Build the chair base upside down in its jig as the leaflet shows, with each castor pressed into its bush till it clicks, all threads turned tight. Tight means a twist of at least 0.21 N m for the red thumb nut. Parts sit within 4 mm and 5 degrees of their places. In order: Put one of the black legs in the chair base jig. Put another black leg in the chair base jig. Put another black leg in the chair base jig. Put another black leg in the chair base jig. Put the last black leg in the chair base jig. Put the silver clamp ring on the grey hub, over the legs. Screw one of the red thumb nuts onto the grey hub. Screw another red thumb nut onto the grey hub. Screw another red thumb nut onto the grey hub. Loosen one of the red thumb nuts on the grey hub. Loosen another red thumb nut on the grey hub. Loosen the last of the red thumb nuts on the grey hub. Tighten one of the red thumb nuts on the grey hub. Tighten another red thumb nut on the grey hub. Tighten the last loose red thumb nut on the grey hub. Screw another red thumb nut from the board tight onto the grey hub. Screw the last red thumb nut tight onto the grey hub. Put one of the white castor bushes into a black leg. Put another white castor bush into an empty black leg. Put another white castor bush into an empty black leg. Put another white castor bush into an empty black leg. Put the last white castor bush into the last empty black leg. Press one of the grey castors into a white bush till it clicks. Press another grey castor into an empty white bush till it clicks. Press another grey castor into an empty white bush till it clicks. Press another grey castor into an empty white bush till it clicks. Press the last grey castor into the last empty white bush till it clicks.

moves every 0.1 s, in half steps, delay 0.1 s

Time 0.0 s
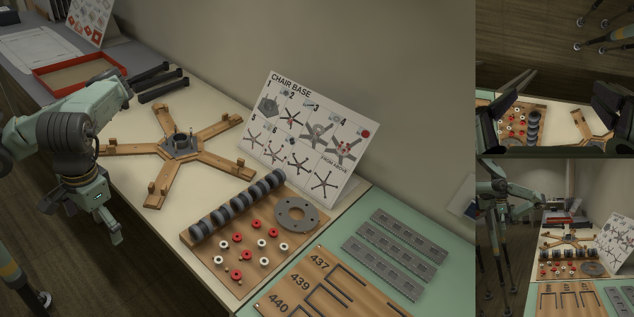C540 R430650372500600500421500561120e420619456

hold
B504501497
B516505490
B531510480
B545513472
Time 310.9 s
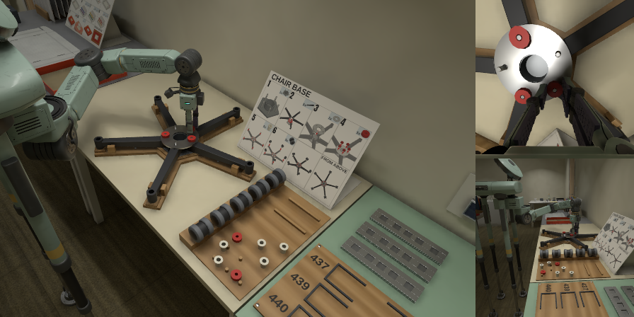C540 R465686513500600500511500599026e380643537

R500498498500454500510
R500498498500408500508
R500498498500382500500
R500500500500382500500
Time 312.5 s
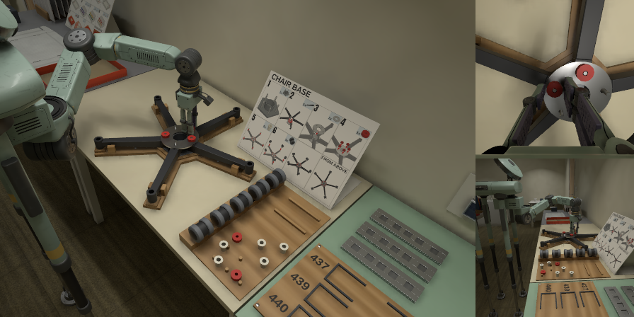C540 R465685512500600500468500405034e377625532

R500500502500384500500e500504502
R500500500500384500500
R500500500500382500500e500506502
R500500500502384500500e500502500
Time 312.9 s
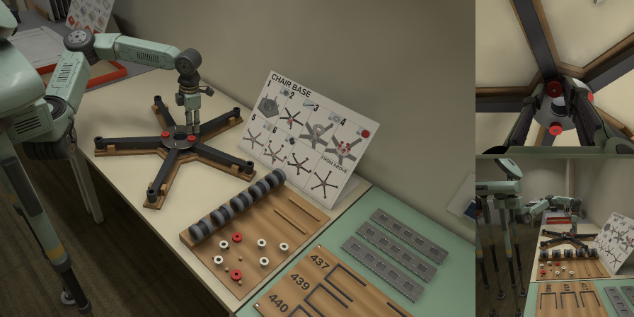C540 R465686512500600500549500413034e377626533

R500500500500384500500e500508502
R500500500500382500500e500500500
R500500500500380500500
R500500500500382500500e500500500
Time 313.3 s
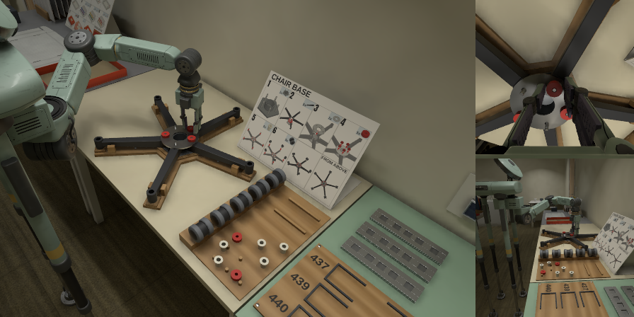C540 R465686512500600500597500477034e377626533

R500498500500382500500e500500500
R500500500500390500466
R500500500500432500500
R500500498500482500500
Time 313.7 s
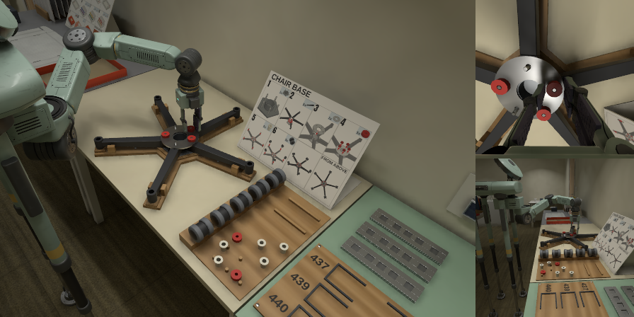C540 R465685512500600500585500553031e377624532

R502500500500542500500
R502500500500588500500e504538514
R502500500500610500500
R502500500500616500500
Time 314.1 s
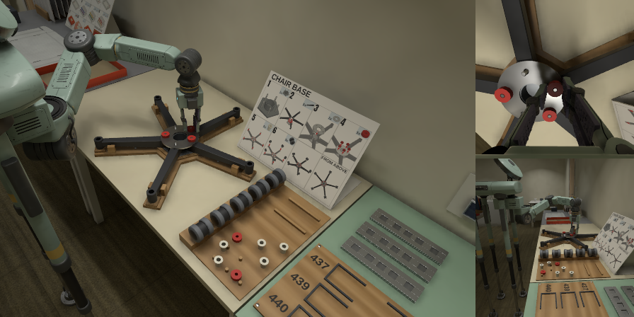C540 R465685512500600500598500521026e377626533

R502500500500616500500
R502500500498618500500
R502500500498616500500
R502500500500616500500
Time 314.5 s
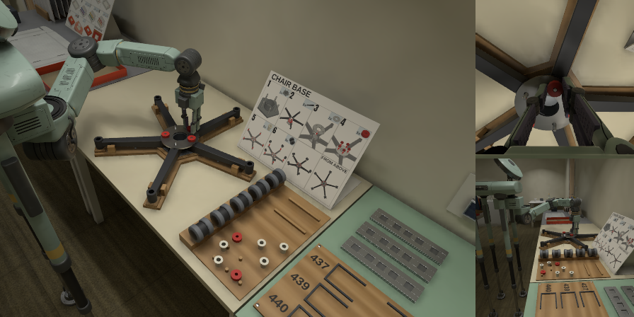C540 R465686512500600500583501444026e378633535

R502500500500614500500
R504500498500616500500
R502500498500618500500e502500500
R502500498498620500500
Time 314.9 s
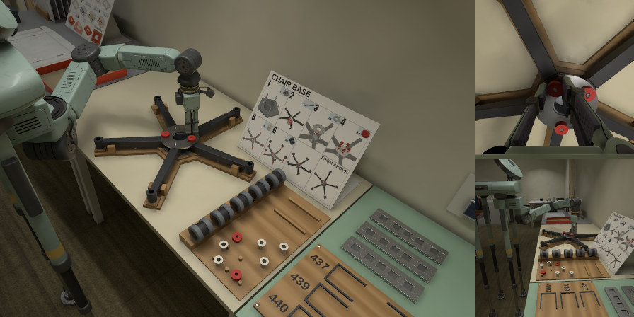C540 R465686513500600501518501402027e379638536

R500500498498618500500
R498500498498618500500e498508502
R498500498500618500500e496490498
R498500500500618500500
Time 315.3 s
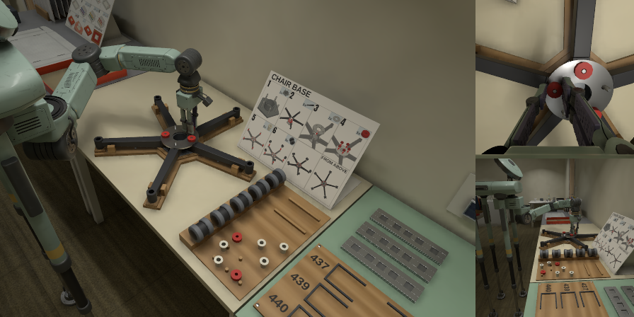C540 R465685512500600500442500419027e379639536

R502500498500618500500e504510502
R500500498500616502500e502492498
R500500500500614500500
R500500502500616500500
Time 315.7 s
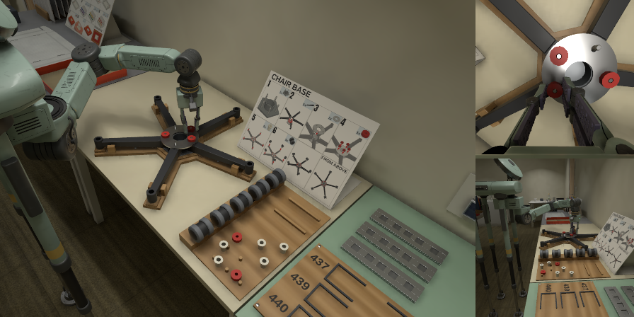C540 R465686512500600500401500486028e379638536

R500500500500620500500e498498500
R500500500500616500500e498488498
R502500502500616500500
R502500502500616500500e502500500
